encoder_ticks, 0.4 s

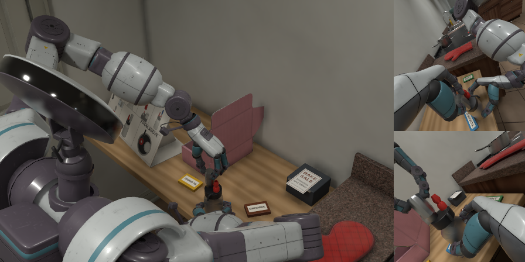R joints 80 15 -124 109 -12 -100 -162, 584 105 69, 73 56 -38, 61 -79 0, 59, tips 21 16 153, 30 96 155, 6 96 155. L joints 124 49 -132 114 112 -27 -30, 591 130 215, 1 1 -100, -27 96 1, 21, tips 21 -37 153, 34 -79 155, 8 -78 154. Torso joints 541. Base. Camera -280 -701 1299, 56 57 -60, 69 -72 -3
2956,2218,640,3285,1910,906,206,59,21,16,153,30,96,155,6,96,155,3464,2606,541,3342,3325,1746,1705,21,21,-37,153,34,-79,155,8,-78,154,541,0,0,2048

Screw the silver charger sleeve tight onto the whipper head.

2955,2219,639,3285,1908,908,209,45,25,51,146,29,74,151,7,86,153,3329,2588,716,3223,3511,1462,1235,6,25,-67,141,31,-60,149,8,-63,148,541,0,0,2048
